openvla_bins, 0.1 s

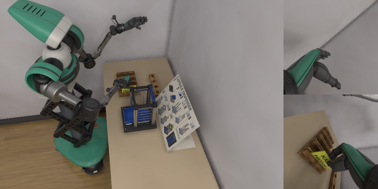R -98 -59 1541, 43 44 78, -22 -79 57, 0, tips 15 41 123, 22 53 125, 6 53 125, -10 40 63, -21 39 57. L 6 -517 1480, 92 24 -32, -38 79 -49, 96, tips 15 12 123, 21 -106 124, 4 -106 125, -13 -107 122, -28 -104 102. Base. Camera 1209, 3 -66 -75

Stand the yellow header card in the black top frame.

128 128 128 128 128 128 1 128 128 128 128 127 127 128 127 128 128 128 128 128 128 127 128 128 128 128 128 128 255 128 128 128 128 128 128 128 128 128 128 128 128 128 128 128 128 128 128
